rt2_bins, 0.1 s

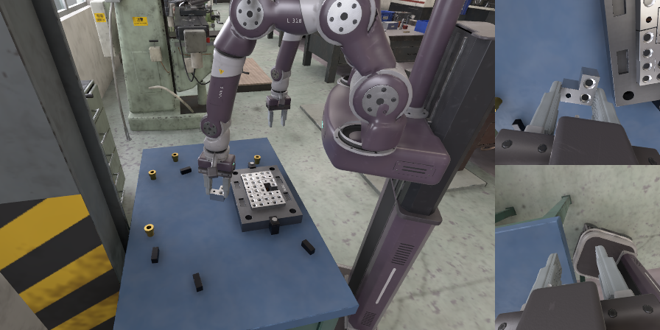R 340 -349 89, 0 0 -100, -88 -47 0, 48. L 417 176 105, 2 1 -100, -100 -7 -2, 43. Base. Camera 165 767 649, 22 -79 -58, -96 -28 2

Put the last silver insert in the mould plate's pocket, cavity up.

0 128 128 128 128 128 128 125 112 112 128 128 127 93 166 128 128 128
